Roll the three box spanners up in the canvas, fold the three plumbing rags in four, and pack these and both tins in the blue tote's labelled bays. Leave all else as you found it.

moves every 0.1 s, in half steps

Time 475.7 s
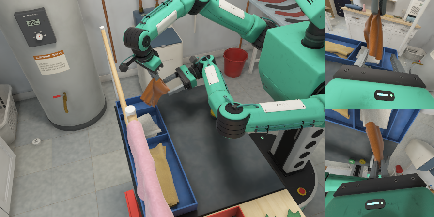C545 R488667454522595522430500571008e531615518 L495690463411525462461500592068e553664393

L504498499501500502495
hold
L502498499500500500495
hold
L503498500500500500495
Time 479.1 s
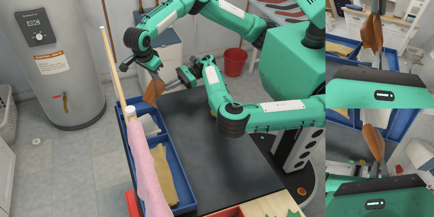C545 R488667454522595522430500571008e531615518 L495690464411524462461500592004e553664393

hold
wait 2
R504498499500504500500 L506498498502502499500
R506500501502510499500 L510498497502506496500
R507502505502520496500 L516498495502512493500
R508506507503530495500 L522498495502516490500
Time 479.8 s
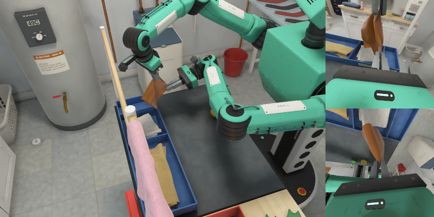C545 R488667455525595521435500576008e531615518 L497690463410527466465500594004e554664390

R509506508503534495500 L525500496502516490500
R509506508503534495500e497506505 L526500494504518489500
R511506507503532495500 L526500494504518489500
R509506505503532495500 L525500493504518489500
R509508505503532495497 L523500494503518487500
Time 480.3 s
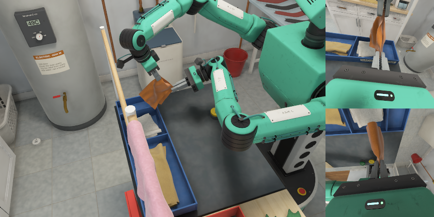C545 R490669457536592514462500592005e530616521 L503691462409538482481500598004e556664380

R509508508502534493500 L522500492501518489500
R511508507501534492500 L521502491500522487500
R511510507501532492500e488524523 L520502489499524486500e520494445
R509510505499532493500e487526528 L517500486497526484500e522490444
R509510505499534493500 L516500485497526484500e525492441
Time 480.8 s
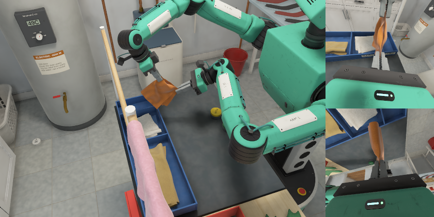C545 R492672459545589503491501600003e528620529 L508691459413549500501502600004e560663367

R509510505498534491505e491522530 L516500485499526486500e526496443
R511510504500532490500e488528536 L519500485499526486500
R511510504500532490500e490522536 L517500483497526484500
R511516507501532492500e492530535 L516504485497526484500
R509512505499532493500e493532539 L515500483497526484500
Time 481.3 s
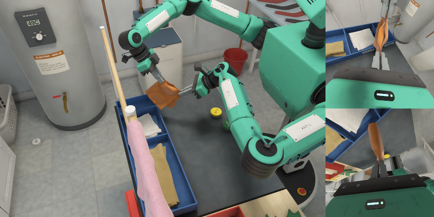C545 R494676460551585488522501598004e526626539 L512692455423561519525502597004e567661354

R508512504498534491500e495528538 L513500484497526484500
R508510504497534490500e497528541 L510500484496528485500
R508510504495532491500e497536544 L507500484493528485500
R508512504494532492500e498544548 L505498483490528485500
R508512504492532493500e499546550 L502498483489528486500
